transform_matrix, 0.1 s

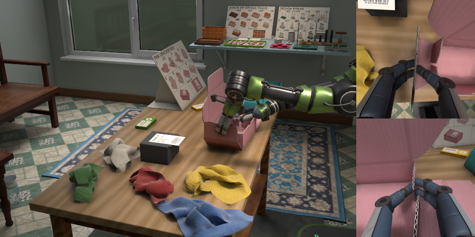R 525 -144 823, 90 -14 -41, -15 -99 1, 0, tips 0 -9 144, 12 5 145, -12 4 145. L 557 126 876, 32 -10 -94, -21 -98 3, 0, tips 0 7 144, 12 -6 146, -12 -6 146. Base. Camera 409 1473 1466, 21 -91 -37, -98 -22 -2
right matrix: 0.408 -0.155 0.900 0.525 -0.058 -0.988 -0.143 -0.144 0.911 0.006 -0.412 0.823; gripper: 0.000; thumb: 0.000 -0.009 0.144; index: 0.012 0.005 0.145; middle: -0.012 0.004 0.145
left matrix: 0.923 -0.210 0.322 0.557 -0.188 -0.977 -0.098 0.126 0.335 0.030 -0.942 0.876; gripper: 0.000; thumb: 0.000 0.007 0.144; index: 0.012 -0.006 0.146; middle: -0.012 -0.006 0.146
base: 0.000 0.000 0.000

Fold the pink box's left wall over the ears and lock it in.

right matrix: 0.384 -0.171 0.907 0.526 -0.065 -0.985 -0.158 -0.142 0.921 0.002 -0.389 0.818; thumb: 0.000 0.021 0.125; index: 0.012 -0.020 0.132; middle: -0.012 -0.016 0.133
left matrix: 0.922 -0.201 0.330 0.556 -0.189 -0.980 -0.067 0.114 0.337 -0.001 -0.942 0.886; thumb: 0.000 -0.020 0.127; index: 0.012 0.020 0.131; middle: -0.012 0.021 0.130
